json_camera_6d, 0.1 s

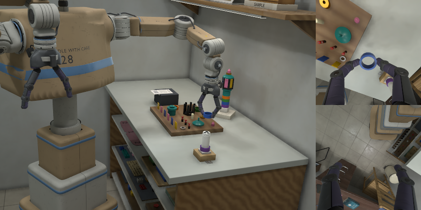R -320 -20 1045, -5 94 34, 66 -22 72, 126, tips 0 -74 146, 0 74 147. L 230 39 1638, -4 94 34, 75 25 -61, 35, tips 0 26 146, 0 -26 146. Base. Camera 701, 5 -94 -34
{"right": {"position": [-0.320, -0.020, 1.045], "rotation": [-0.747, -0.258, 0.612, 0.663, -0.221, 0.716], "gripper": 0.126, "thumb": [0.000, -0.074, 0.146], "index": [0.000, 0.074, 0.147]}, "left": {"position": [0.230, 0.039, 1.638], "rotation": [0.655, -0.228, 0.720, 0.754, 0.252, -0.606], "gripper": 0.035, "thumb": [0.000, 0.026, 0.146], "index": [0.000, -0.026, 0.146]}, "base": [0.000, 0.000, 0.000]}

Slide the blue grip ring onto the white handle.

{"right": {"position": [-0.320, -0.019, 1.044], "rotation": [-0.747, -0.256, 0.613, 0.663, -0.222, 0.715], "gripper": 0.126, "thumb": [0.000, -0.074, 0.146], "index": [0.000, 0.074, 0.147]}, "left": {"position": [0.218, 0.046, 1.590], "rotation": [0.655, -0.224, 0.722, 0.754, 0.254, -0.605], "gripper": 0.020, "thumb": [0.000, 0.013, 0.142], "index": [0.000, -0.007, 0.140]}, "base": [0.000, 0.000, 0.000]}
